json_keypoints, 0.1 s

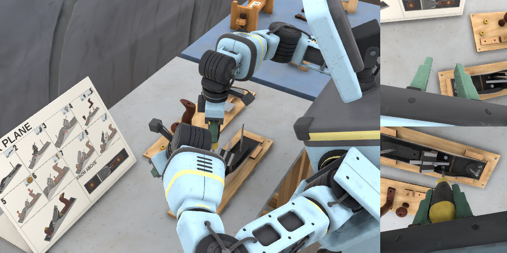R 427 118 195, 0 1 -100, -46 89 1, 29. L 474 290 180, 53 -20 -82, -34 -94 1, 38. Base. Camera -51 990 1025, 42 -65 -63, -84 -54 0
{"right": {"points": [426.8, 116.2, 314.7, 438.4, 96.1, 194.4, 415.8, 139.7, 195.0]}, "left": {"points": [409.9, 314.3, 278.7, 463.7, 262.9, 180.2, 483.8, 317.7, 179.8]}, "base": [0.0, 0.0, 0.000]}

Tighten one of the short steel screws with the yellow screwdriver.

{"right": {"points": [426.8, 116.2, 314.7, 431.7, 109.0, 194.6, 422.5, 126.8, 194.8]}, "left": {"points": [409.6, 314.3, 278.9, 463.5, 262.8, 180.4, 483.6, 317.6, 180.1]}, "base": [0.0, -0.2, 0.000]}
